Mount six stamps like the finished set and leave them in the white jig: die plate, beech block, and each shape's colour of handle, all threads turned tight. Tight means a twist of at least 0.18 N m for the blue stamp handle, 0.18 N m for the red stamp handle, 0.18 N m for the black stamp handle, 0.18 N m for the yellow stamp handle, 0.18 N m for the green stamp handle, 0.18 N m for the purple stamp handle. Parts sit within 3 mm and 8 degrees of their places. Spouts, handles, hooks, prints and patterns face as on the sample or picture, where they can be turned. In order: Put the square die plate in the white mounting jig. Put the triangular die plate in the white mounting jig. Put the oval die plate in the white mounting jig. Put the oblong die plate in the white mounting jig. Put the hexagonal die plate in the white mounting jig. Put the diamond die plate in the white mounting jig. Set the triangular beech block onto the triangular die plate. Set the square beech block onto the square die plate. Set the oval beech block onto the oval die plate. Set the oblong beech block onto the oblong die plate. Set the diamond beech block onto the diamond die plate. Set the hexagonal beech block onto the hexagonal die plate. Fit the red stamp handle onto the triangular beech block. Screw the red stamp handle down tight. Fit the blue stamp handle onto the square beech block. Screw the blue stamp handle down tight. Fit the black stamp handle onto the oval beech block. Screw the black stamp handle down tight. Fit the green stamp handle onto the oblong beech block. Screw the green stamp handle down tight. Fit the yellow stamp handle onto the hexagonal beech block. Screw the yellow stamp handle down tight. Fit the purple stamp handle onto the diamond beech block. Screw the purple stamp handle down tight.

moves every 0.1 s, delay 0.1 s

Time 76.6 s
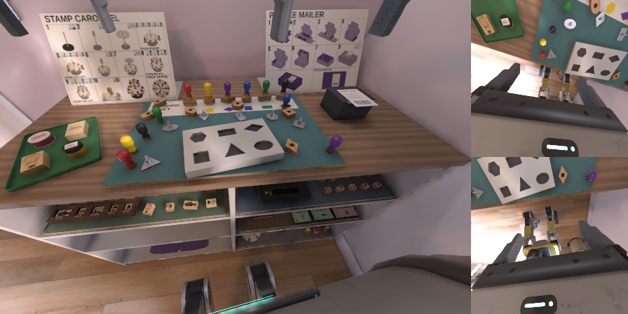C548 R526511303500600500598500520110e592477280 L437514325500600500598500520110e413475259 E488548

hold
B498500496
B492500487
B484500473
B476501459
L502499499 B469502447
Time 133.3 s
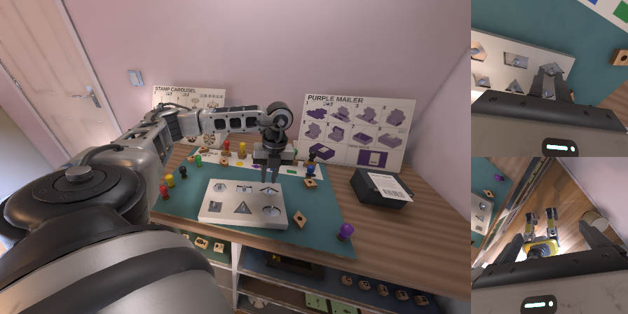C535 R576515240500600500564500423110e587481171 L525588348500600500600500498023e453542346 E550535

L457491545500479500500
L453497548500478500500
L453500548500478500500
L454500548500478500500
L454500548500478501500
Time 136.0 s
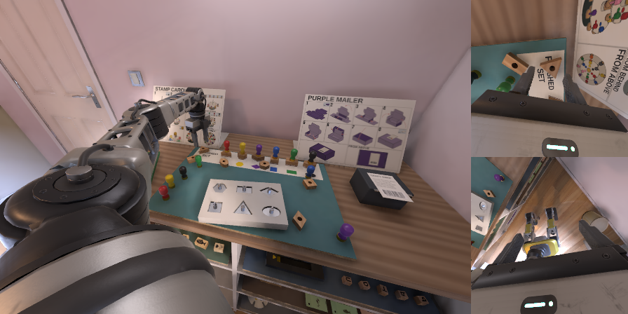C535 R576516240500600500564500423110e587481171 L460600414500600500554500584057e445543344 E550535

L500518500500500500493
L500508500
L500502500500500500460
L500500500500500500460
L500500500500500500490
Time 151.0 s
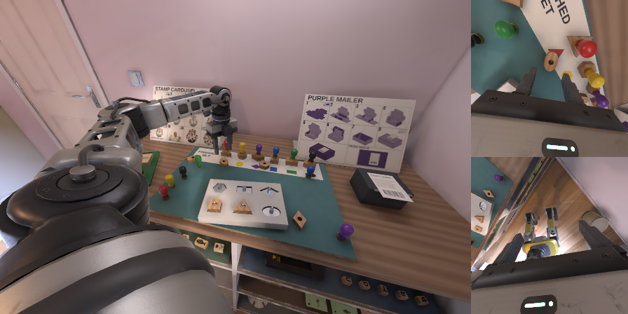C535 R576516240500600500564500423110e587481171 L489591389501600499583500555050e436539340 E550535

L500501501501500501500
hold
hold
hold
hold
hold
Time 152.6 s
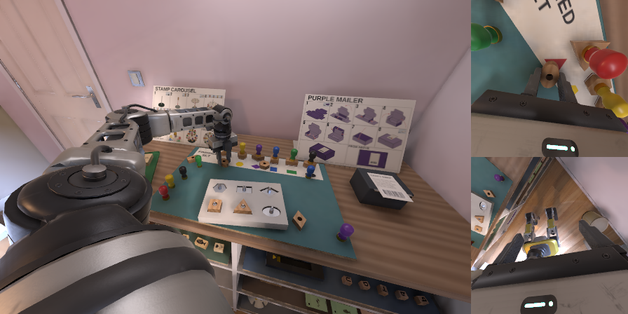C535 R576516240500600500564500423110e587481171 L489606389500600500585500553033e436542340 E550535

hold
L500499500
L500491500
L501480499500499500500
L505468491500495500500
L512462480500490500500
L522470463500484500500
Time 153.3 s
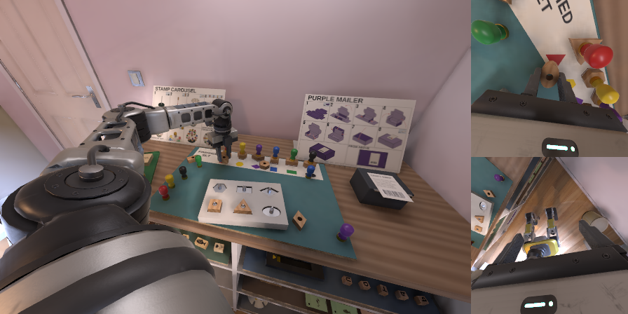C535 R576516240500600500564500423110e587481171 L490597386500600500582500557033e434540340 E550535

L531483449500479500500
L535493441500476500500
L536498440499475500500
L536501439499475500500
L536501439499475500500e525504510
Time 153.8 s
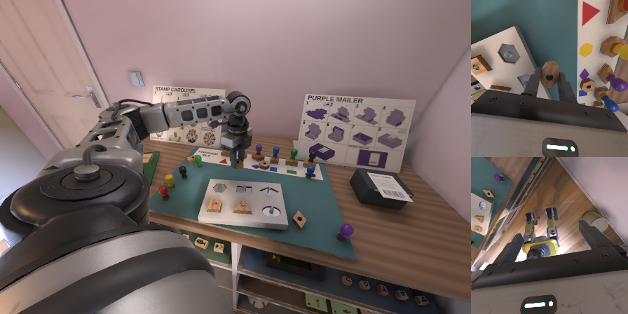C535 R576516240500600500564500423110e587481171 L506590359500600501553500585033e438541341 E550535

L536501439499475500500e531503511
L535501441499476500500e536506511
L532503447500479500500e540509509
L527505456500484499500
L517507472499491499500
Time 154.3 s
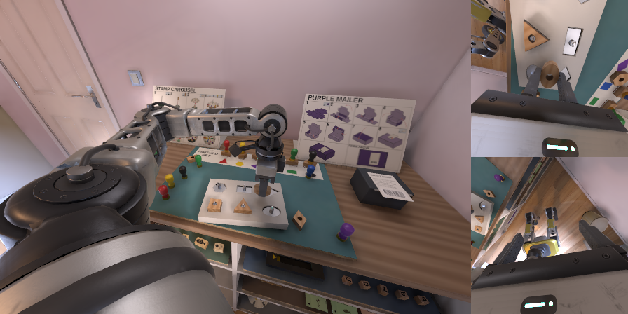C535 R576515240500600500564500423110e587481171 L524590329500600501515499599033e457544346 E550535

L508508487
L502506496
hold
hold
hold
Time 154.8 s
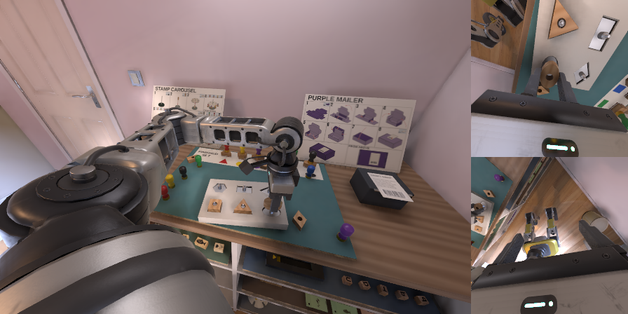C535 R576515240500600500564500423110e587481171 L527593323500600500510500599033e459546346 E550535

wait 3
L500502500
L501504500
L501507500
L500510500
L500511500
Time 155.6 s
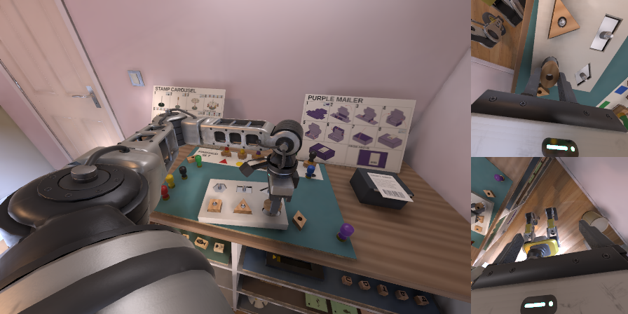C535 R576515240500600500564500423110e587481171 L528596323500600500510500599033e459547346 E550535

L500510500
L500509500
L500508500
L500507500
L500505500
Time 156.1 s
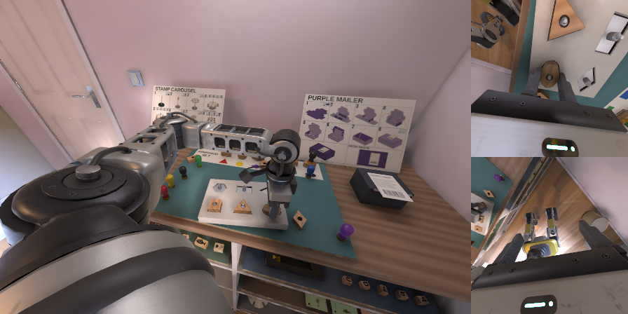C535 R576515240500600500564500423110e587481171 L528601323500600500510500599033e459548346 E550535

L500502500
L500500500
hold
hold
hold
L500500500500500500511
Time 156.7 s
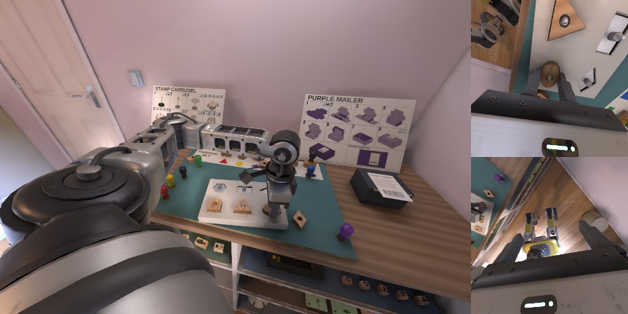C535 R576515240500600500564500423110e587481171 L528600323500600500510500599033e459548346 E550535

hold
hold
hold
L500495500
L500487500
L494478506500502500522
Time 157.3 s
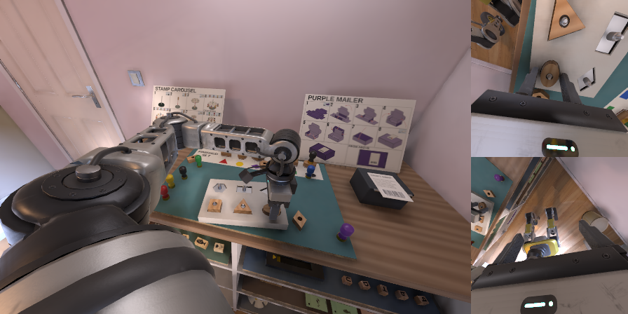C535 R576515240500600500564500423110e587481171 L528598323500600500510500599044e459548346 E550535

L484473516500506500500
L472476528500511500500
L460486539500515500500
L453494545500518501500
L451498547500519500500
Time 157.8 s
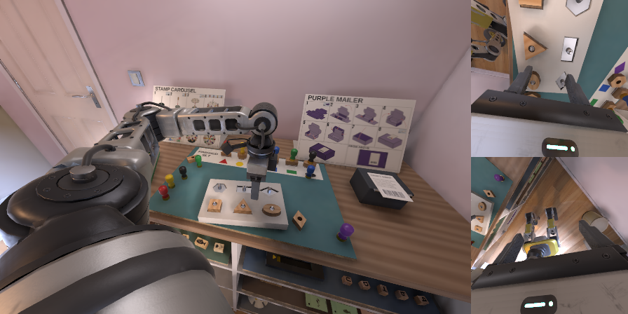C535 R576515240500600500564500423110e587481171 L511589339500600500531500595066e440540342 E550535

L452500547500520500500
L452500547501520500500
L451500547501520501500
L451500548500520501500
L452501547500520500500
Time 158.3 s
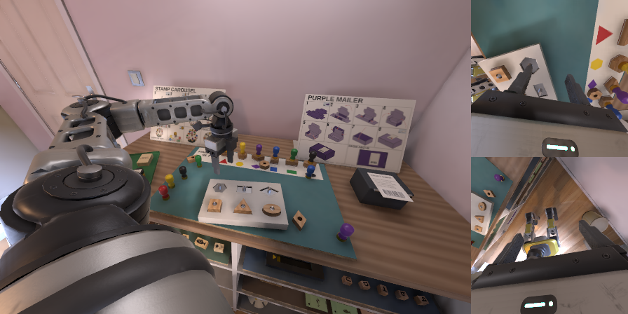C535 R576515240500600500564500423110e587481171 L485588364500600500562500578066e421535332 E550535

L452501547500520500500
L451500547501520500500
L452500547501520500500
L456502543501517501500
L464504536500513501500
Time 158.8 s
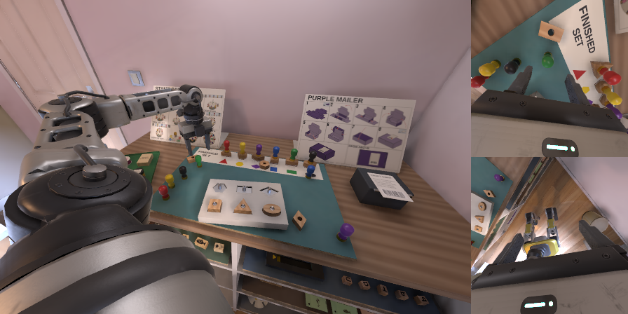C535 R576515240500600500564500423110e587481171 L460589389500600500585500553066e419533330 E550535

L475505526500508500500
L487506515
L495505506501501501500
L500503502
hold
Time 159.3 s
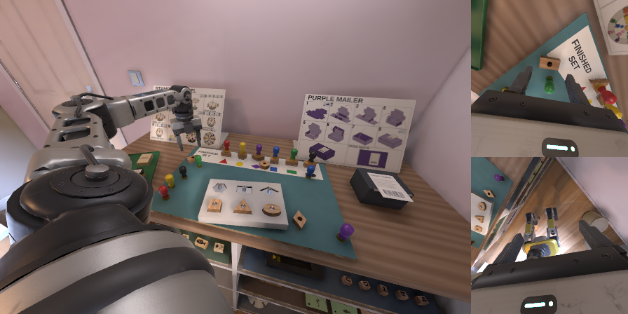C535 R576515240500600500564500423110e587481171 L453591396500600500589500547066e421534332 E550535

hold
hold
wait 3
L500507500500499500496
L500516500500498500500
L499528500500497500500
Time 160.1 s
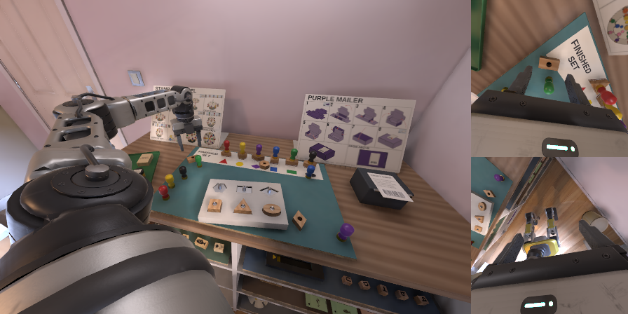C535 R576515240500600500564500423110e587481171 L453593397500600500588500547062e421535332 E550535

L499534500500496500500
L500528499
L500518499500499500493
L500508500
L500503500500500500460
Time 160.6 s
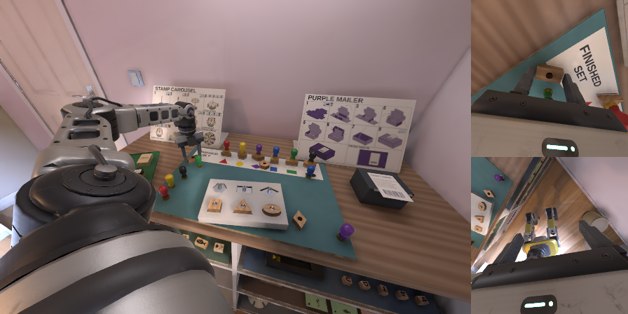C535 R576515240500600500564500423110e587481171 L453606396500600500586500551055e422536333 E550535

L500500500500500500460
L500500500500500500490
L500500500500500500490
L500498500500500500490
L500492500
L500482500500501500500
L500469500500502500500
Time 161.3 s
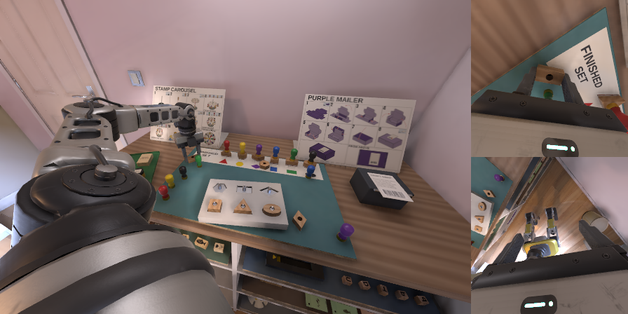C535 R576515240500600500564500423110e587481171 L453604396500600500586500551049e422536332 E550535

L501459499500504499500
L506463494500506500500
L515474487500508500500
L528487475500510500500
L539496464500512500500
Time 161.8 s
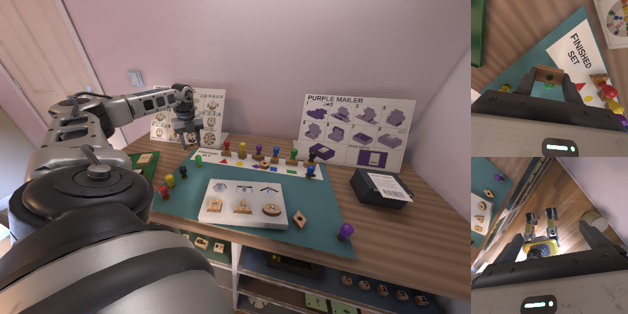C535 R576515240500600500564500423110e587481171 L457587392500600501591500542049e419533330 E550535

L546500458499514500500
L548500457499514500500
L548501456499514500500
L548501456499514500500
L549500456499515499500
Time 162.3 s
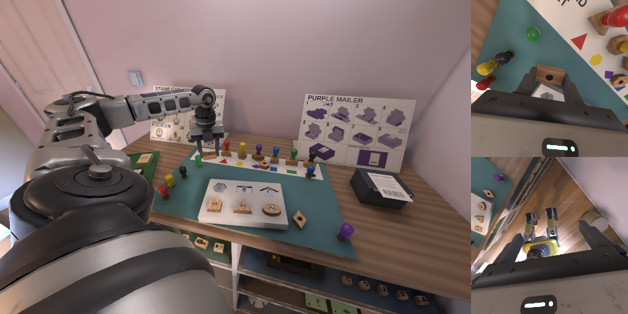C535 R576515240500600500564500423110e587481171 L481587370499600500598501518049e421534332 E550535

L548500456500515499500e521509516
L546501458500514499500e526508517
L542502461499512500500e529508518
L532507471499509500500e524508513
L520511483500505500500e516506508
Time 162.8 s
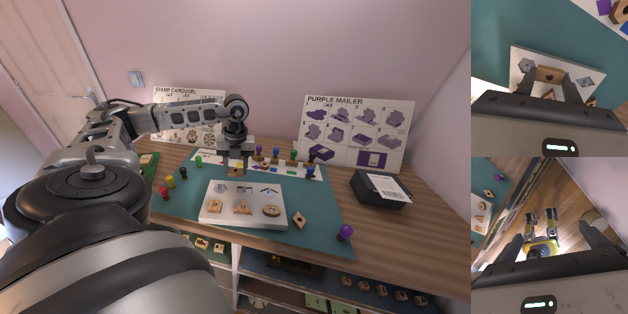C535 R576516240500600500564500423110e587482171 L505588348500600500600500493049e435539340 E550535

L509513492
L502511498
L500507500
hold
L500500500
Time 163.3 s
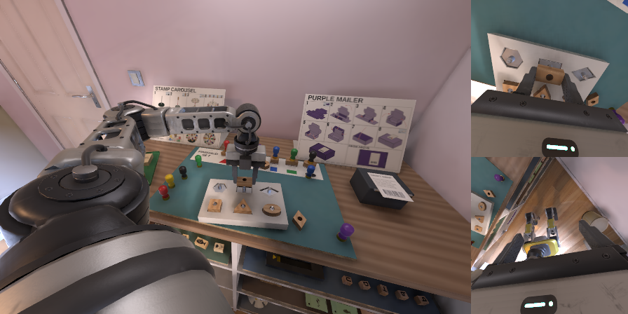C535 R576515240500600500564500423110e587481171 L508593345500600500600500490049e437540341 E550535

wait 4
L500502500
L500505500
L500508500
L500510500
L500510500
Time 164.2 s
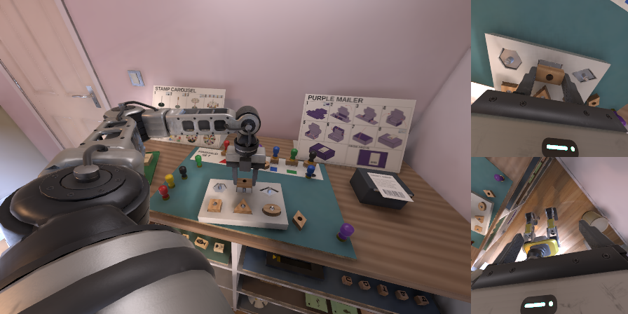C535 R576515240500600500564500423110e587481171 L508595345500600500600500490049e436541341 E550535

L500510500
L500509500
L500508500
L500507500
L500506500
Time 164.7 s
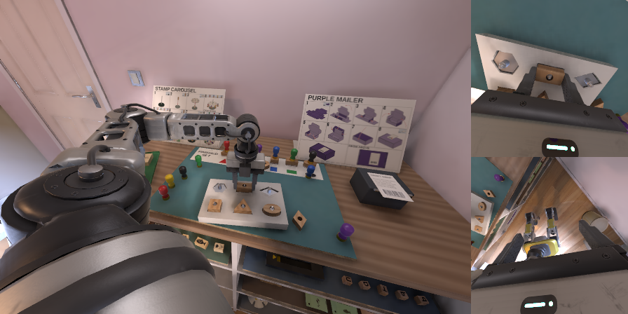C535 R576515240500600500564500423110e587481171 L508600345500600500600500490049e436542341 E550535

L500502500
L500500500
hold
hold
hold
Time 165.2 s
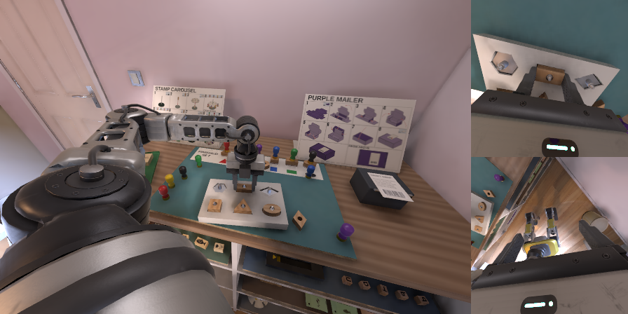C535 R576515240500600500564500423110e587481171 L508601345500600500600500490049e436542341 E550535

L500500500500500500511
hold
hold
hold
L500495500
L500486500
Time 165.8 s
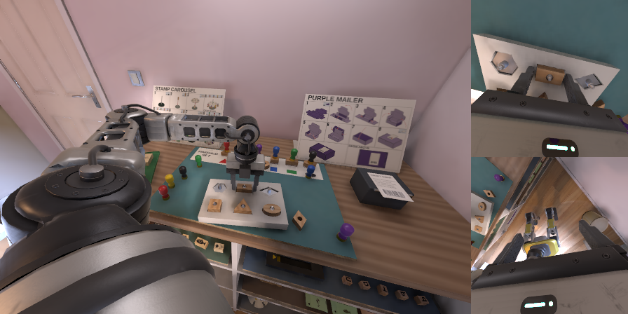C535 R576515240500600500564500423110e587481171 L508600345500600500600500490060e436542341 E550535

L507478495500504500482
L519473487500511500500
L534476478500517500500
L547486469500522500500
L554495464500525500500
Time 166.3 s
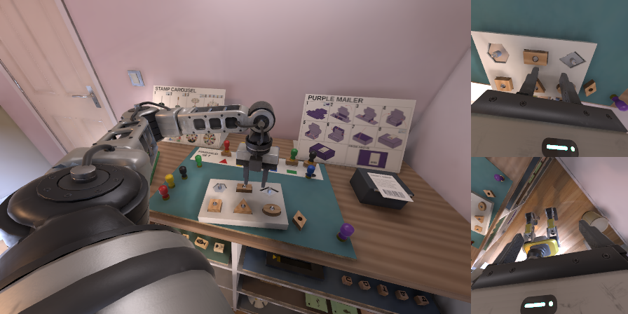C535 R576515240500600500564500423110e587481171 L521589336500600500595500468042e450543345 E550535

L556499462500526500500e565506507
L552501465500523500500
L543503471500518500500
L530505480500512500500
L517506489
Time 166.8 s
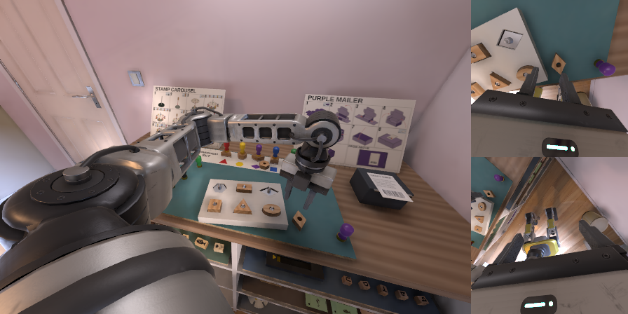C535 R576516240500600500564500423110e587481171 L545590320499600500577501436042e479546345 E550535

L507505495
hold
hold
hold
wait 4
L501508500500501500496
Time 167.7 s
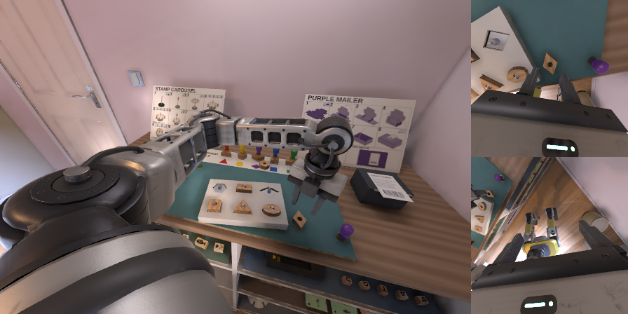C535 R576516240500600500564500423110e587481171 L547591318500600500576500435042e481547345 E550535

L501517500500502500500
L500528499500502500500
L500533500500502500500
L500528500500502500500
L501518500
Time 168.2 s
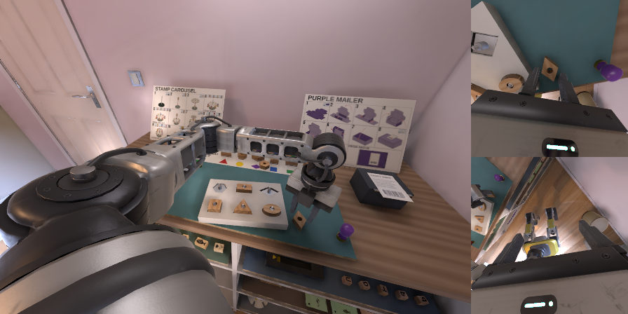C535 R576516240500600500564500423110e587481171 L547603318499600500574501433038e481552344 E550535

L500508500
L500503500500500499462
hold
hold
hold
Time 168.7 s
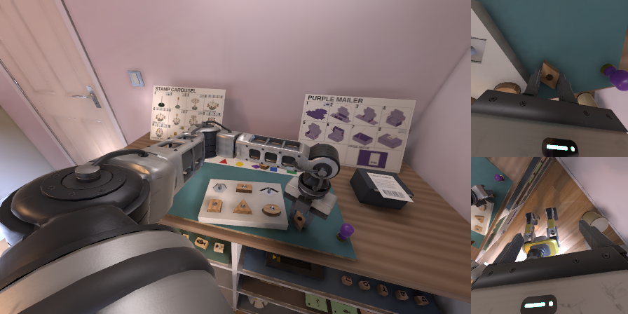C535 R576516240500600500564500423110e587481171 L548606318500600500574500432031e480553344 E550535

L500499500
L500492500
L500484500500498500500
L498474503500487500500
L495468506500474501500
L490471514500462500500
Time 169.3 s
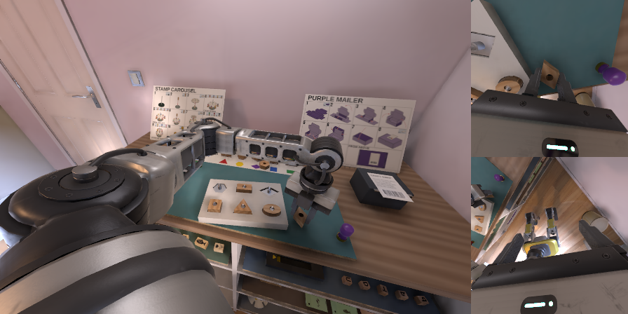C535 R576516240500600500564500423110e587481171 L547598319501600500582500442031e480549345 E550535

L485479520500454500500
L481487525499450500500
L480493527499450500500
L480498528500450500500
L480501528500450500500
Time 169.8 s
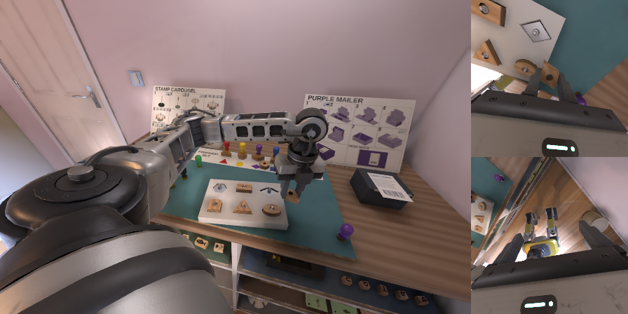C535 R576516240500600500564500423110e587481171 L538590331500600500597500524031e467547346 E550535

L480503527500453500500
L481505525500460501500
L487507517501476501500
L494508508501491500500
hold
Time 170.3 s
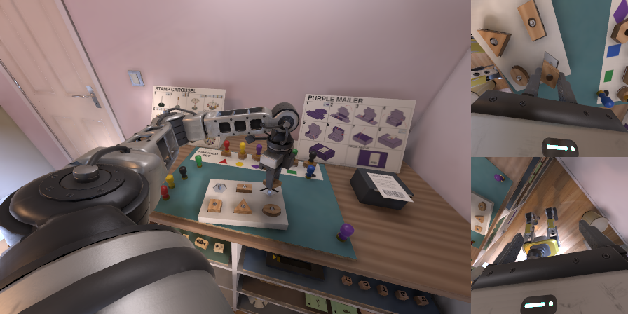C535 R576516240500600500564500423110e587481171 L530592343500600500562500578031e458547346 E550535

L500502500
hold
hold
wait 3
L500502500
L500504500
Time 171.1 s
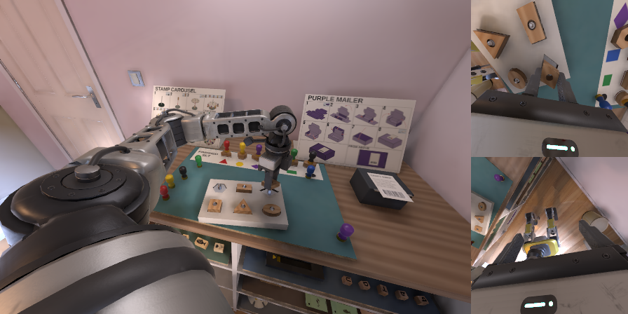C535 R576516240500600500564500423110e587481171 L529593343500600500562500579031e458547346 E550535

L500507500
L500509500
L500511500
L500511500
L500509500
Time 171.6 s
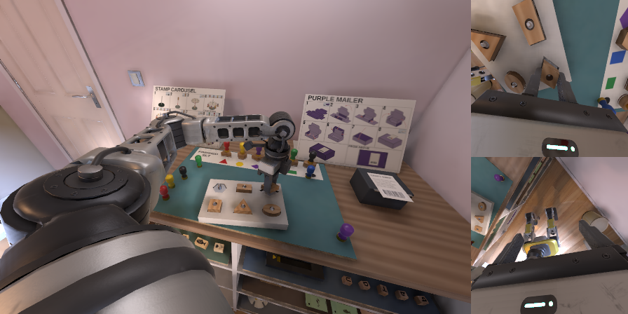C535 R576516240500600500564500423110e587481171 L529598343500600500562500579031e457548346 E550535

L500508500
L500507500
L500506500
L500502500
L500500500e500495501
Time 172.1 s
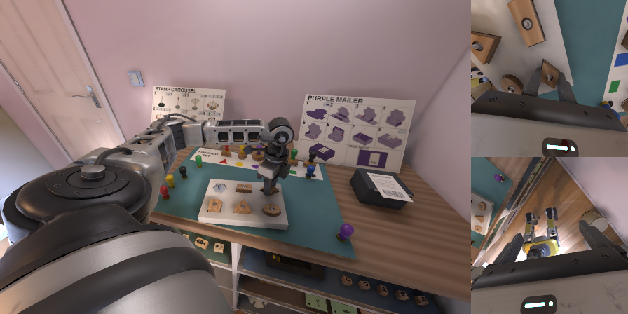C535 R576516240500600500564500423110e587481171 L530601343500600501562500578031e458549346 E550535

L500499500e500495501
Le500499500
hold
L500500500500501500500
hold
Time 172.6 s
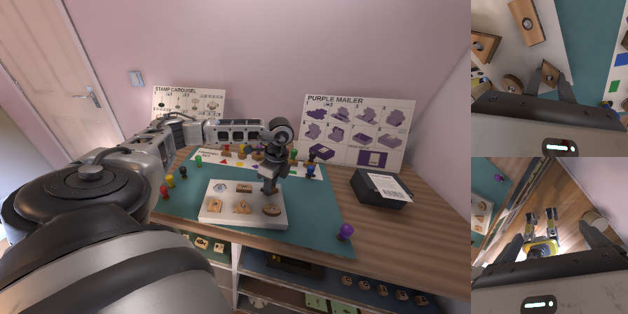C535 R576516240500600500564500423110e587481171 L529601343500600500562500578031e457548346 E550535

hold
L500500500500500500511
hold
hold
hold
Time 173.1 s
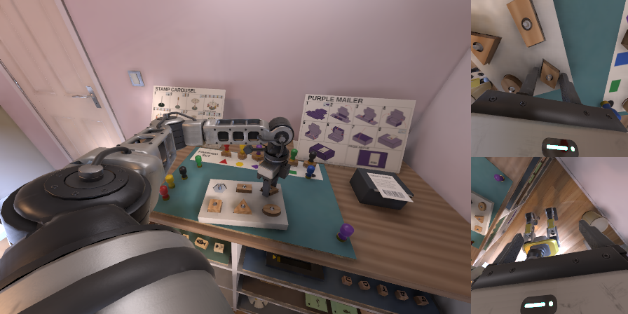C535 R576516240500600500564500423110e587481171 L529601343500600500563500578042e457548346 E550535

L500498500
L500492500
L501485502500501500513
L501477511500509500500
L502473524499518500500
L503479542500527500500
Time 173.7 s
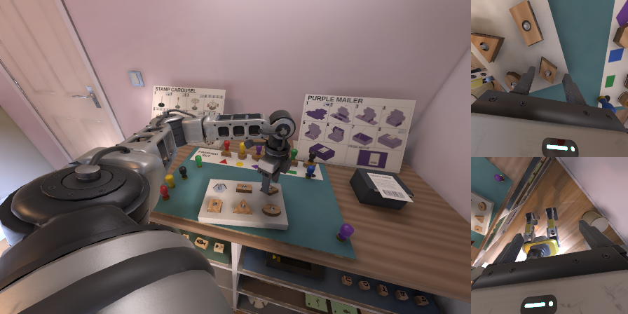C535 R576516240500600500564500423110e587481171 L530593346500600500569500572055e458545346 E550535

L504489555500534500500
L504496562500536500500
L503500561500535500500
L503503551501529500500
L502505539501522500500
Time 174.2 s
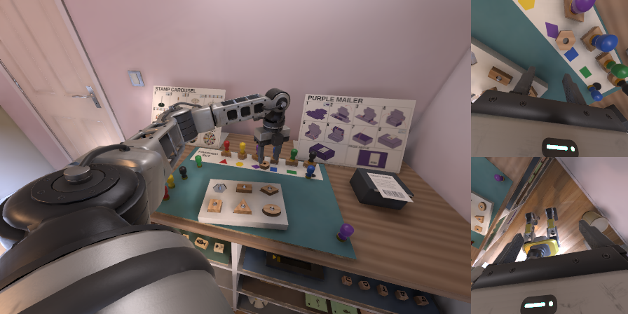C535 R576516240500600500564500423110e587481171 L532589375500600499598500521055e467543347 E550535

L502506524501512500500
L501506512
L500504504
hold
hold
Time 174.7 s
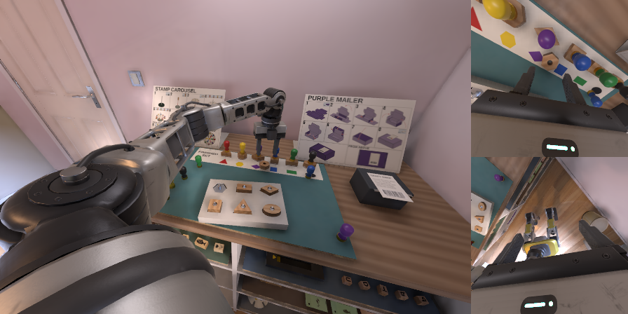C535 R576516240500600500564500423110e587481171 L532591384500600500600500506055e471543347 E550535

hold
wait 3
L501507500500500500497
L501516500
L500528500
L500534500
